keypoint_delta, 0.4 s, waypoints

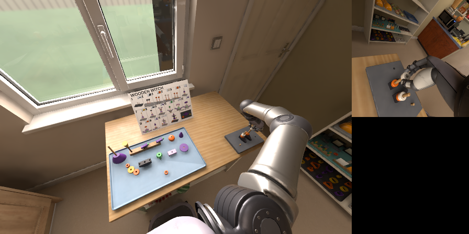R 484 600 435, 11 98 16, 81 0 -59, 16, tips 12 24 104, 20 52 106, 5 54 104, -8 34 51. Base. Head -23 49. Camera 720, 0 75 66, 100 0 0

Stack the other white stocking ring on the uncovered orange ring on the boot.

R501523501509499492486499509t501503500i500495499m500501500r500501501 B500500500 E500500
